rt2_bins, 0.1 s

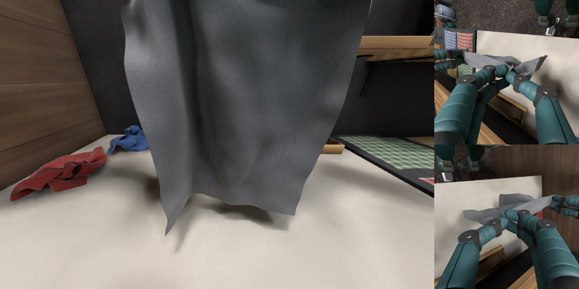R 346 -90 348, -14 57 -81, 10 82 56, 0, tips 0 -5 145, 12 5 144, -12 5 147. L 348 58 347, -13 -58 -80, -11 82 -57, 0, tips 0 7 145, 12 -5 145, -12 0 146. Base. Head 0 25. Camera 200 0 246, 91 0 -42, 0 -100 0

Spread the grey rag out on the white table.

0 128 128 128 128 128 128 255 128 128 128 128 128 128 128 128 128 128 128 128 128 128 128 255 128 128 128 128 128 128 128 128 128 128 128 128 128 128
